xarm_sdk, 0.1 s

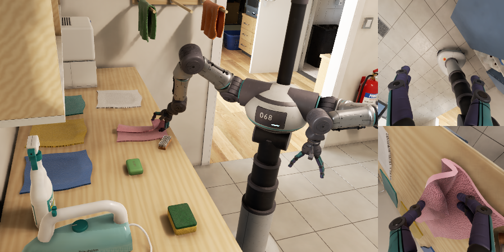R 114 -473 34, -7 -62 -78, 8 77 -63, 45, tips 0 -29 96, 8 28 97, -8 28 97. L 276 170 130, 0 0 -100, 0 -100 0, 83, tips 0 50 96, 8 -49 97, -8 -49 97. Camera 1260 206 740, -80 -37 -47, -45 89 6
right.set_servo_cartesian([114.4, -473.0, 34.4, -141.1, -0.1, 174.1])
right.set_gripper_position(465)
right.move_thumb(0.0, -28.7, 95.8)
right.move_index(7.6, 28.1, 96.8)
right.move_middle(-7.6, 28.0, 96.6)
left.set_servo_cartesian([275.7, 170.3, 130.1, -180.0, 0.0, 0.0])
left.set_gripper_position(850)
left.move_thumb(0.0, 50.0, 96.0)
left.move_index(7.6, -49.3, 96.7)
left.move_middle(-7.6, -49.3, 96.7)

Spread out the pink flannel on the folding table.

right.set_servo_cartesian([115.5, -465.9, 48.0, -141.1, -0.1, 174.1])
right.set_gripper_position(501)
right.move_thumb(0.0, -31.7, 95.8)
right.move_index(7.6, 31.1, 96.8)
right.move_middle(-7.6, 31.0, 96.6)
left.set_servo_cartesian([275.7, 170.2, 130.1, -180.0, 0.0, 0.0])
